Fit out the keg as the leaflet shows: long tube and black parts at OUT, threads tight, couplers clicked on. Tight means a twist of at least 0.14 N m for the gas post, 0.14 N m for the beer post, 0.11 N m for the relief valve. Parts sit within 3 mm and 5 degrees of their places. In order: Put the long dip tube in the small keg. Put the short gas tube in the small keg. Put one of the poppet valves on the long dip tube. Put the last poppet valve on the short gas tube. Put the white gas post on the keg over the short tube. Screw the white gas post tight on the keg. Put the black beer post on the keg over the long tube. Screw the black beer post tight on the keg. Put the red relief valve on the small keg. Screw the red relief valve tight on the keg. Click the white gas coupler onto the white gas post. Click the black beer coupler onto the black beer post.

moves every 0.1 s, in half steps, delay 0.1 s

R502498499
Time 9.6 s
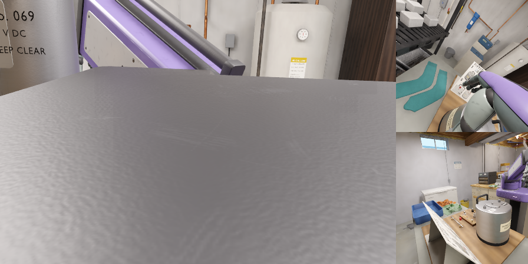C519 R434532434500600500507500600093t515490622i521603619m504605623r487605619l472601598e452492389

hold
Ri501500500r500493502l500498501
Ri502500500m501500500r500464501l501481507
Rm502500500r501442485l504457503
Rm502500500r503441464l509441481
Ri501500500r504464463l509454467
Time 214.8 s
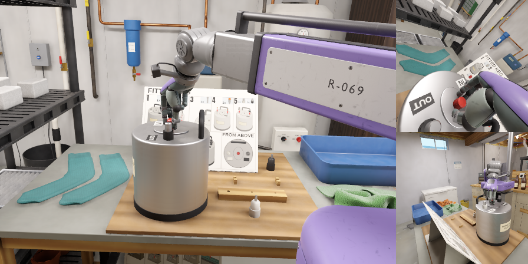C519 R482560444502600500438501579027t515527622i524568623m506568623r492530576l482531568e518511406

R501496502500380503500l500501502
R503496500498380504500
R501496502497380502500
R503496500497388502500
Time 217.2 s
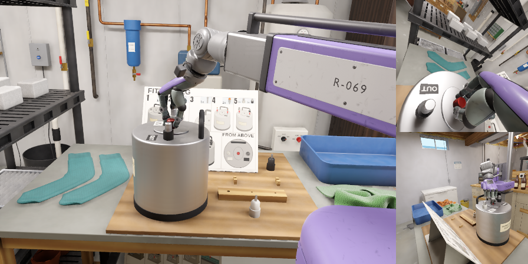C519 R482560444500600499437501577013t515533622i524560622m505561623r492529570l484530560e518511405

R500496497502618499500m500491496r500499496l500500498
R502496499502618499500
R502496499502618499500r500500497l500501499
R502496499503618498500
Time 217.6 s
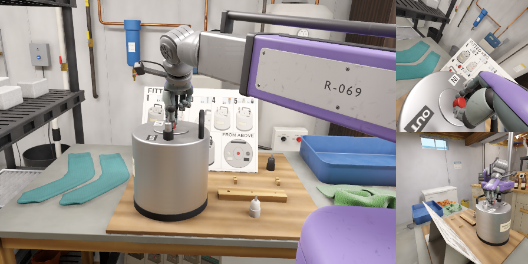C519 R482560444499600499511501599013t515533622i524560622m505560623r492528566l483530558e501511399

R502496499500618497500
R502496499500616497500r499501497l501500499
R502496499499616498500
R502496499499616498500
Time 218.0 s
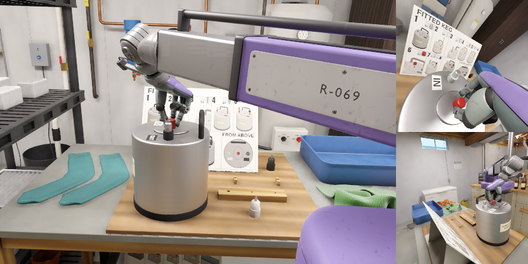C519 R482560444499600500579501562013t515533622i524560622m505560623r492529564l483531556e482511407

R502496499499610498500
R502494499498574497500
R502494499498532497500
hold
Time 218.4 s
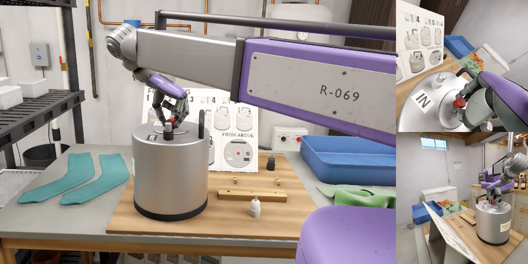C519 R482560444500600500599500515013t515533622i524560622m505560623r492529564l483531556e474511419

hold
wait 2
R502494496
R502492496
hold
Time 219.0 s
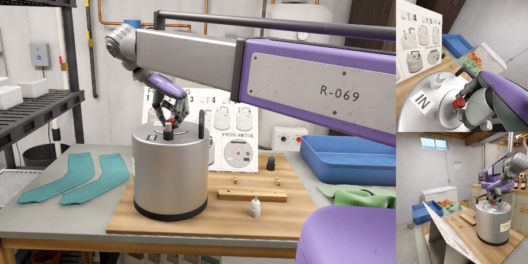C519 R482560444500600500599500514013t515532622i524560622m505560623r492529564l483531556e474511419

hold
R502492496501500502500t502513495i499493498m500494497r500500499l500500501
R502492496501498502500t501504498i500498499m500498499l500500501
R503494498500490500500t500499500i499500500m500501500r499500500l501500500
R503494498500476500500i499500500r499500500l501500500
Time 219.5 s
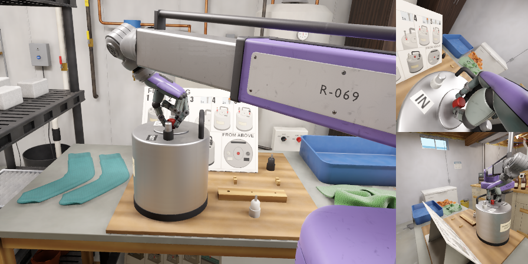C519 R482560444500600500599500517016t515531622i524562623m505561623r492529564l483530556e474511418

R502496499500442500500m500501500r500500499
R502498499501408502500t500500499i500501500m500501500r500500499
R502498499501386502500t500498500i500502500m500503500
R503498498501380502500t500495500i500506500m500507500r500500503l500500503
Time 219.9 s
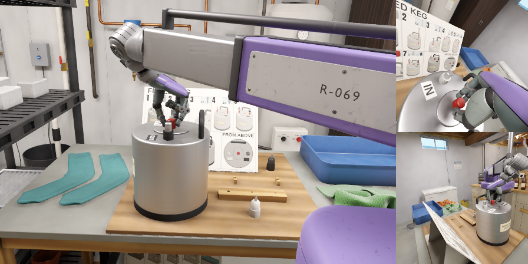C519 R482559444500600499576501565019t515530622i524564623m505563623r492529564l483530556e483510407

R503498498501378502500i500504500m501505499r500499505l500500509
R503498498501380502500t500498500m501503500r500501508l500500507
R503498498501380502500l500502509
R502498499501382502500t500501500r500501504
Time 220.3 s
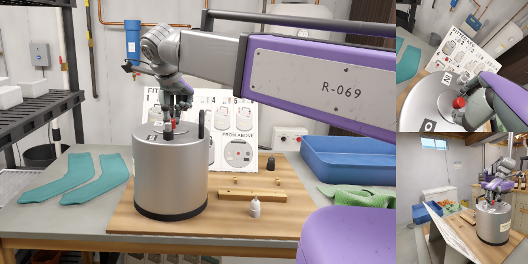C519 R482560444501600498505502600028t515526622i524568623m506569623r492529573l482531564e502511399

R502498499502380503500r499501503l500501505
R503496500501380504500m500499500r499501503
R503496500501380504500l500501502
R504496502500380503500r500501502l500501502
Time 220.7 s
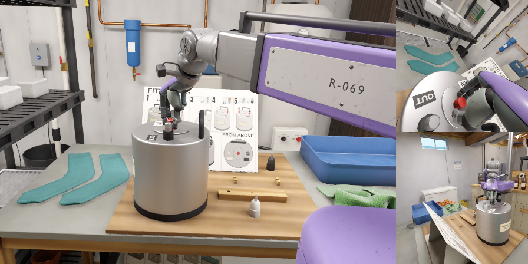C519 R482560444502600500430502572026t515527622i524568623m506568623r491530577l482532569e518511406

R503498500500382503500r500501501
R503496500498380504500
R501496502498380504500
R501496502497388502500
